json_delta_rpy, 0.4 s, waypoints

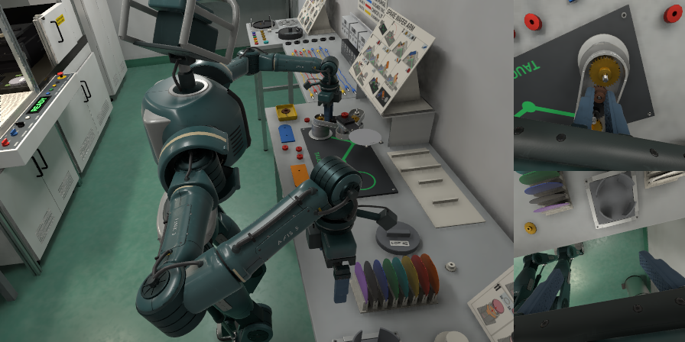R 284 -445 263, 1 0 -100, -1 -100 0, 110. L 487 412 88, 0 -1 -100, 57 82 -1, 16. Base. Camera 157 -886 837, 2 80 -60, 99 -8 -9

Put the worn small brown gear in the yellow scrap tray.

{"right": {"position": {"x": -0.1, "y": 0.9, "z": 0.0}, "rotation": {"roll": -0.1, "pitch": 0.3, "yaw": 0.4}}, "left": {"position": {"x": 0.0, "y": 0.0, "z": 12.4}, "rotation": {"roll": 0.4, "pitch": 0.2, "yaw": 0.4}, "grip": 0.07}, "base": {"forward": -0.1, "left": 0.1, "turn_left": 0.0}}
